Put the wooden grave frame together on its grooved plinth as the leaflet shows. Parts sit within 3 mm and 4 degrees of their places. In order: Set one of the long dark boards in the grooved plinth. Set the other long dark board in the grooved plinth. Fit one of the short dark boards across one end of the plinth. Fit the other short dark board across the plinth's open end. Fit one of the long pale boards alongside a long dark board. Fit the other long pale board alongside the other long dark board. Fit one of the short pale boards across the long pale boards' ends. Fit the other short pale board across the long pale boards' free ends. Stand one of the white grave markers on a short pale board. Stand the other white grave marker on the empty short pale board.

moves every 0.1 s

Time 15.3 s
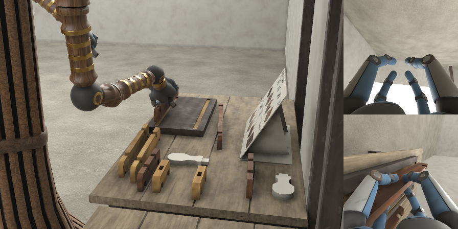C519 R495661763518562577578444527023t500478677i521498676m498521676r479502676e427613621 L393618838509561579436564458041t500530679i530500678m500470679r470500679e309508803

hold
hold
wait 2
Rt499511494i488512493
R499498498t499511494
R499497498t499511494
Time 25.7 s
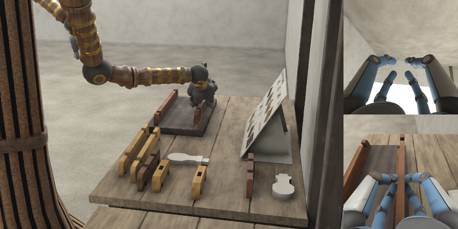C519 R538658751517562577559556442022t500479676i521503676m503520676r480497676e430600658 L393618838509561579436564458041t500530679i530500678m500470679r470500679e309508803

R494512507e499497506
R499508499
Ri487487492m491488493r513511493
hold
hold
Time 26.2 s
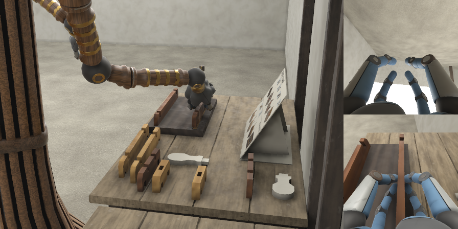C519 R536662754517562577559556442022t500479676i521502676m503520676r480498676e430599659 L393617838509561579435564458041t500530679i530500678m500470679r470500679e309508803

Rt501509495m489488493r513512492
R499499499500500499500
R499500499
R499500499499499499500
R499501499
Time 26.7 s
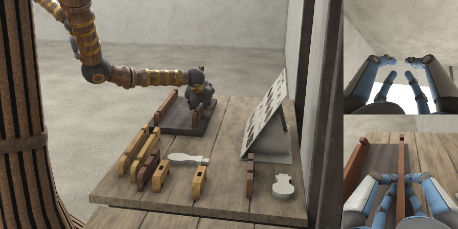C519 R536662754517562576560554442022t500479676i521502676m502520676r480498676e430599659 L393617838509561579436564458041t500530679i530500678m500470679r470500679e309508803

R499501499500499499500
R499502498t501509495m488487493
R499503498
R500503498
R500503498
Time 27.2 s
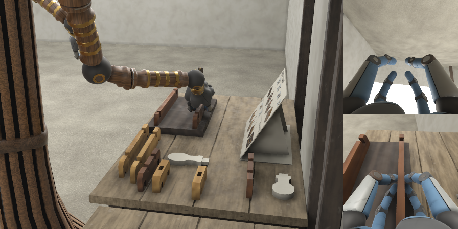C519 R536664754517562576561554442022t500479676i521502676m502520676r480498676e430599659 L393617838509561579436564458041t500530679i530500678m500470679r470500679e309508803

R499503499
R499503499
R500502499
R499501498
R499501498
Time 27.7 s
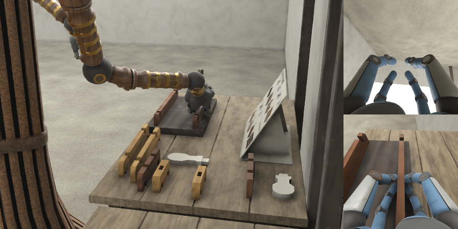C519 R536666754517562576561554442022t500479676i521502676m502520676r480498676e431599659 L393617838509561579436564458041t500530679i530500678m500470679r470500679e309508803

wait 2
Rt501505498i493496497m496494497r507504497
Rt500501500i499500500m500499500r501500500
R500500499t500499500i501500500m500501500r499500500
Rt500498500i501499500m499502500r498501500
Ri502499500m498503500r497502500
Rt500498500
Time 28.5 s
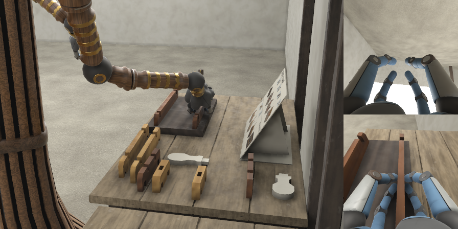C519 R536666754517562576561554442027t500476677i523503677m503522676r478497676e431599659 L393618838509561579436564458041t500530679i530500678m500470679r470500679e309508803

R499498498t500499499i502499499 L501499497
R498490494r499501500 L508498493500501499500e513496510
R498480489 L518497489499503498500e524491518
R501470481499501499500 L530496483498504497500e525498518
R504464473i499500500 L539495477497505496500e520507514
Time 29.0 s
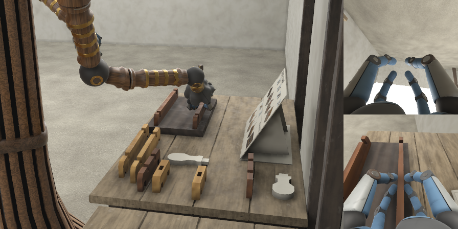C519 R536660751518562576561554442029t500475676i525502676m502524677r475498677e427601656 L399617835513562578436565459041t500530679i530500678m500470679r470500679e317506809

R508462465499501499500r501500499 L544494475497507495500e520511512
R511464460499502498500t500499501i501500501m500503500r499500500 L546495474497507495500e521515512
R513466459499503498500t500497502i503499502m499504501r497501501 L546495474497507495500e524516512
R515467459498503498500t500496502i504499502m498505502r495502502 L546495474497507495500e524515512
R515467459498503498500i504499502 L546494474497507495500e527516511
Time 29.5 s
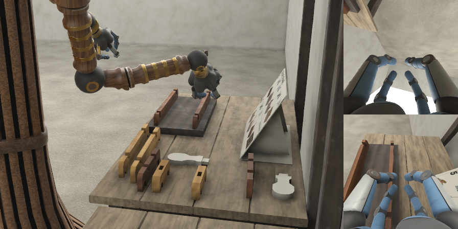C519 R542639728524564573560549437035t500472678i527501677m501527677r473499677e425605648 L426614819529565570437568463041t500530679i530500678m500470679r470500679e330515815

R515467458498504497500t500498501m499503501 L547495474497507495500e525520509
R515468457497506496500i502499501r498500501 L546495474497507495500e521525505
R515469457496507495500 L546494474497507494500e523523505
R515470457496508495500 L546494474497507494500e528518507
R515471456495509494500 L546495474497507495500e531517507
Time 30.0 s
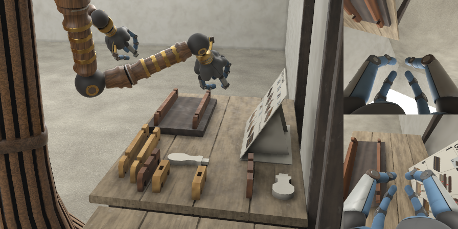C519 R550622705537566565556540427040t500470679i530500679m500530678r471500678e426607642 L453612804544566561439572467041t500530679i530500678m500470679r470500679e345527819

R516472456494510492500 L546495474497507495500e532517505
R516473456493512492500 L546495475497508494500e532513504
R516473456493512492500 L546494474497508494500e533513503
R516474456494511492500 L546494474497507494500e534514502
R516474456494511492500 L546495474497507495500e534513501
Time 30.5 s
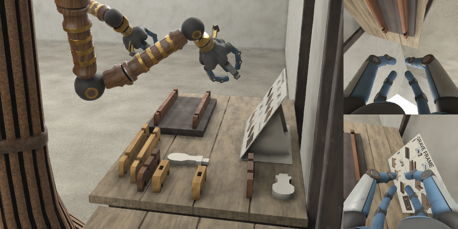C519 R559607680558566547544523413040t500470679i530500679m500530678r470500678e427609638 L479610789558564550442576470041t500530679i530500678m500470679r470500679e364536820

R516473456494511492500 L546495474497507495500e534512500
R516473457494511492500 L546495475497507494500e533511499
R516474456494511493500 L546495474497508494500e533509498
R516475456495509494500 L546495474497508495500e534509496
R516475455496508494500 L546494475497507495500e533509495
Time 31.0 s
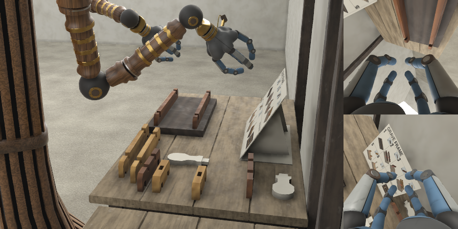C519 R568592656574562527528508404040t500470679i530500679m500530678r470500678e431608639 L506607774569561538445579473041t500530679i530500678m500470679r470500679e384542818

R515476454496508494500 L546494475497507494500e532509494
R514476454496507495500 L545495475497507494500e532508493
R513478457497505496500 L542496476497507495500e530506493
R512480460498504497500 L538495479497506495500e527504493
R509486470499503498500 L529495484498505496500e520504494
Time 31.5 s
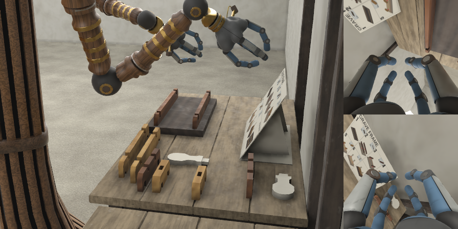C519 R576580631580558514517500402040t500470679i530500679m500530678r470500678e442605644 L530605761578557525449582474041t500530679i530500678m500470679r470500679e402546814

R505491480499502498500 L518497489499504497500e513503495
R501495490 L508498495e506501498
R499497496 Le502500499
hold
hold
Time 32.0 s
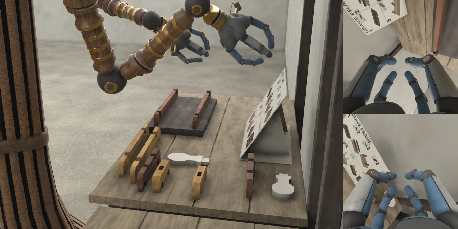C519 R577577626582557512516499401040t500470679i530500679m500530678r470500678e445604645 L536604758581555522450583475041t500530679i530500678m500470679r470500679e405547813

hold
hold
R499501499 L499499498
R499501499 L498499498
hold
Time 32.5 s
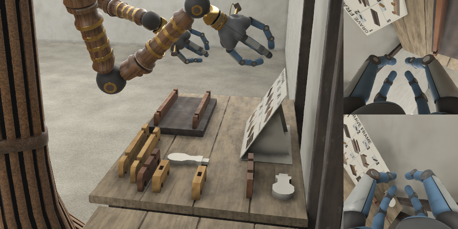C519 R577578626582557512516499401040t500470679i530500679m500530678r470500678e445605644 L535604758581555522450583475041t500530679i530500678m500470679r470500679e405547813

hold
hold
B499500497
B497500488
B495501476
B493502463
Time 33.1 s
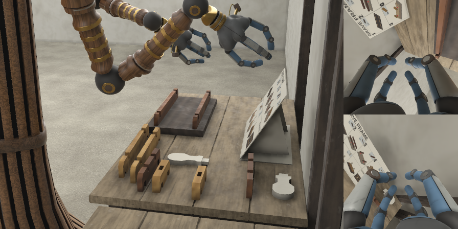C519 R575578619582557509512498401040t500470679i530500679m500530678r470500678e443605642 L538605752581555519449583477041t500530679i530500678m500470679r470500679e409547811

B492503452
B490503443
B488503435
B487503430
B487504427
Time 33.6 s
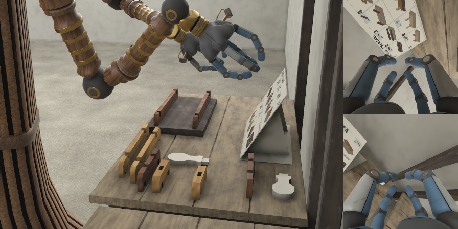C519 R557578575582557490489499401040t500470679i530500679m500530678r470500678e434605627 L551605713584555500445583489041t500530679i530500678m500470679r470500679e439547801

B487504427
B487504428
B488504432
B489503439
B491503448
